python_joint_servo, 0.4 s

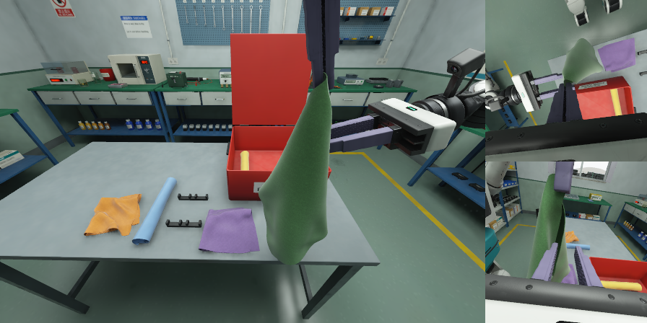R joints 111 72 -100 102 -18 60 -69, 442 -150 1158, 7 95 -31, 100 -7 0, 37. L joints 138 -11 -103 36 -31 101 -134, 422 -119 1273, -1 -30 -95, 17 94 -30, 2. Torso joints 333. Base. Head 0 36. Camera 158 0 1318, 81 0 -59, 0 -100 0
right.servo_j([1.932, 1.252, -1.750, 1.787, -0.306, 1.054, -1.212])
right.gripper.move(0.037)
left.servo_j([2.417, -0.193, -1.795, 0.635, -0.550, 1.759, -2.335])
left.gripper.move(0.002)
torso.move(0.333)
base.move(0.000, 0.000, 0.000)
head.move(0.001, 0.630)

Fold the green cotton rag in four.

right.servo_j([1.911, 1.226, -1.749, 1.817, -0.312, 0.994, -1.213])
left.servo_j([2.417, -0.192, -1.795, 0.635, -0.550, 1.759, -2.336])
left.gripper.move(0.000)
head.move(0.001, 0.632)
